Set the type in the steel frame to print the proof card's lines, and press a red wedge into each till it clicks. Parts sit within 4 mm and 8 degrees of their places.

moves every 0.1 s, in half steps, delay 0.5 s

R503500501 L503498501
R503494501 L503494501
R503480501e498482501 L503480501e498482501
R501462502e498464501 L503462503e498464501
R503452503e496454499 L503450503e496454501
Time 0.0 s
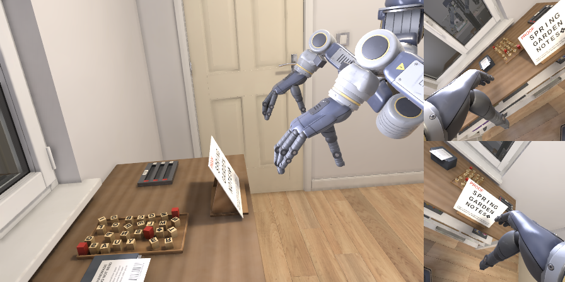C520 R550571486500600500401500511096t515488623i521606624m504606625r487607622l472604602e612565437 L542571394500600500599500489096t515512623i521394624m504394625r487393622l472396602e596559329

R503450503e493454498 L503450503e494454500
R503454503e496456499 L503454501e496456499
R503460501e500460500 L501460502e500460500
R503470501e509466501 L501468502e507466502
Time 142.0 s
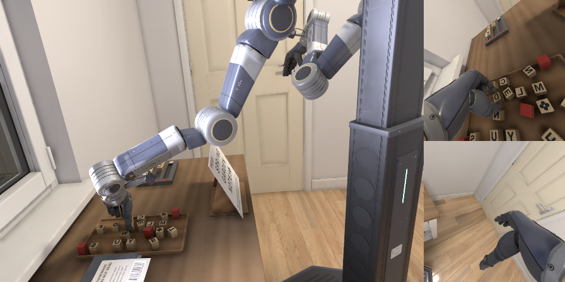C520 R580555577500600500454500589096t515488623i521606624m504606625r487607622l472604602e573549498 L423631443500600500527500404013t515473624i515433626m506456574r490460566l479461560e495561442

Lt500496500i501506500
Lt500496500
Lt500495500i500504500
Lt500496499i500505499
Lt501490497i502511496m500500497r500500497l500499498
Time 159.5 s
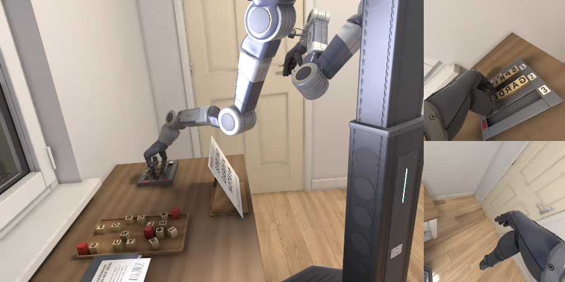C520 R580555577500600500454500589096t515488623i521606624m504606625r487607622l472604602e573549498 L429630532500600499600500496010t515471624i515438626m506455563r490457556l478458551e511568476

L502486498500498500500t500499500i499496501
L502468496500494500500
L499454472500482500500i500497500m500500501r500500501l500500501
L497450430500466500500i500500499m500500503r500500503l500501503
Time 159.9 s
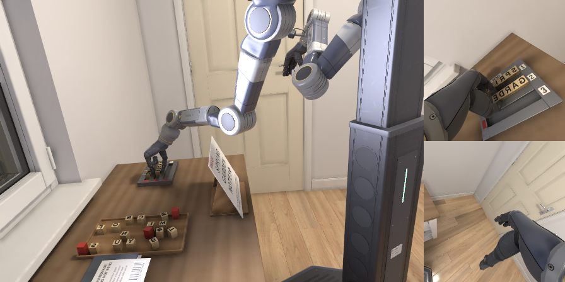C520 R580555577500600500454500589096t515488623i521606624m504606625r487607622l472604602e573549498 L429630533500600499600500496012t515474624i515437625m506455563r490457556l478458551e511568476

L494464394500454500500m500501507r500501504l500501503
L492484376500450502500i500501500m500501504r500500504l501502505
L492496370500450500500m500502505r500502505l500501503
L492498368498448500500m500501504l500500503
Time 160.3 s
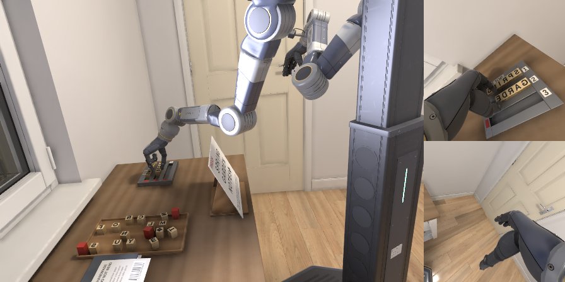C520 R580555577500600500454500589096t515488623i521606624m504606625r487607622l472604602e573549498 L429624530500600499600500502014t515473624i515433626m506455563r490457556l478458551e512568476

L492498368498448500500m500501504r500502503l500500502
L492498370500450500500r500500502
L492498370500450500500m500499502r500500502
L492498370498448500500l501500501
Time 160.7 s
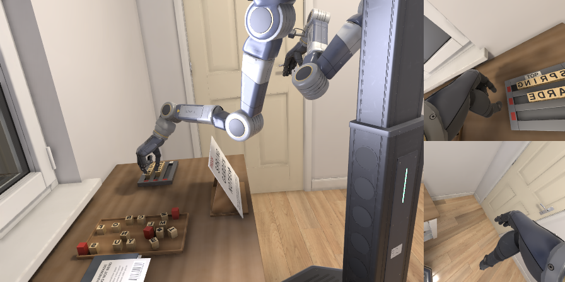C520 R580555576500600500454500589096t515488623i521606624m504606625r487607622l472604602e573549498 L427620505500600500593500537013t515473624i515433625m507457569r490458562l478460557e517571470

L492498370498448500500
L492498370498450500500
L492502372500450500500
L493510380500452502500l500501500
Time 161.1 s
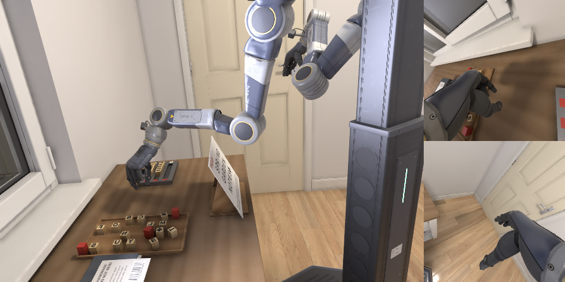C520 R580555577500600500454500589096t515488623i521606624m504606625r487607622l472604602e573549498 L425620480500600500575500566012t515473624i515433625m507458573r490460565l478460558e519572467

L495522408498462502500
L497534448498476500500
L500528480498488500500
L501512494
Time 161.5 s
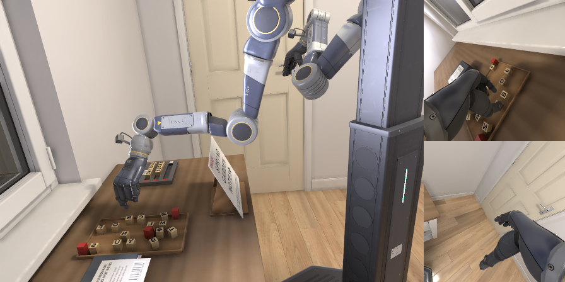C520 R580555577500600500454500589096t515488623i521606624m504606625r487607622l472604602e573549498 L423620448501600500540499592013t515473624i515433625m507457574r490460566l479460559e512570466

L502500500500498502500
hold
L502496500500500500500
L504500498
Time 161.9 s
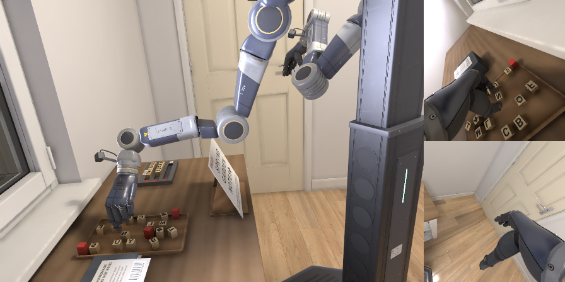C520 R580555576500600500454500589096t515488623i521606624m504606625r487607622l472604602e573549498 L422626435500600500521500598013t515473624i515433625m507457574r490460566l478461559e507568465

L505502493
L507504489500502500500
L505504489
L503506494
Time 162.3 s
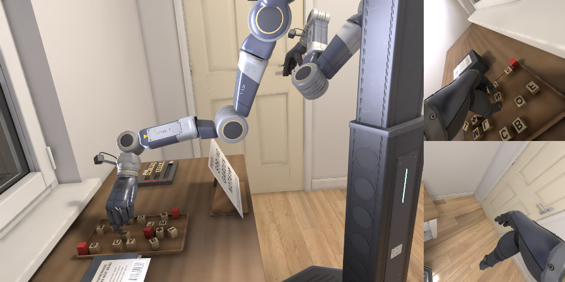C520 R580555577500600500454500589096t515488623i521606624m504606625r487607622l472604602e573549498 L422626435500600500519500598013t515473624i515433625m507457574r490460566l478461559e506568465

L504508498
L502510500
L502510500
L502508500
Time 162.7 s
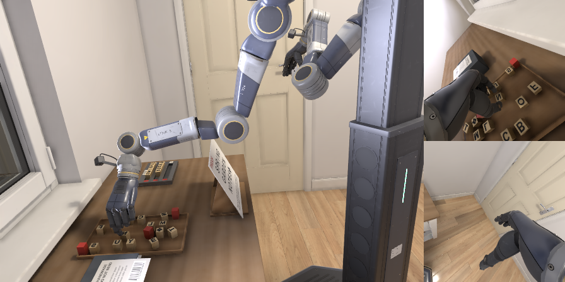C520 R580555577500600500454500589096t515488623i521606624m504606625r487607622l472604602e573549498 L422627433500600500520500598013t515473624i515433625m507457574r490460566l478461559e507568464

L502508500
hold
L502500498
hold
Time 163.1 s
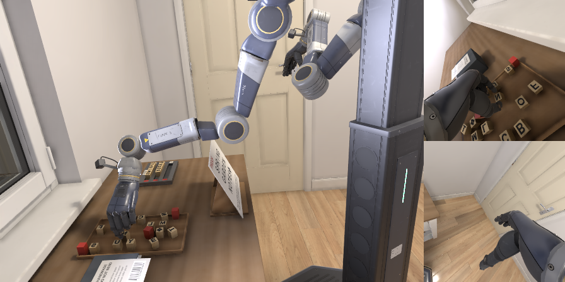C520 R580555577500600500454500589096t515488623i521606624m504606625r487607622l472604602e573549498 L422630433500600500520500598013t515473624i515433625m507457574r490460566l478461559e506568464

hold
hold
Lt500497500i500504500
Lt500496500i500505500
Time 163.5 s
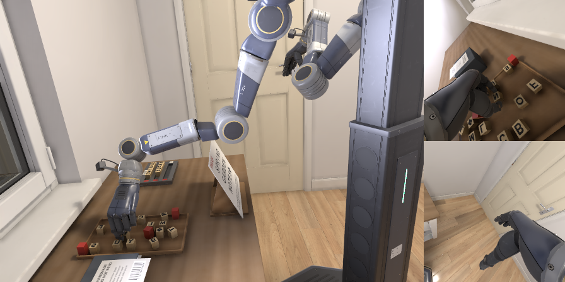C520 R580555577500600500454500589096t515488623i521606624m504606625r487607622l472604602e573549498 L422631433500600500520500598013t515473624i515433625m507457574r490460566l478461559e506568464

Lt500496500i501505500
Lt500496500i501504500
Lt500498499i500504499
Lt501492498i501510497m500500498r500500498l501499498
Lt501486496i502515495m500500497r500500497
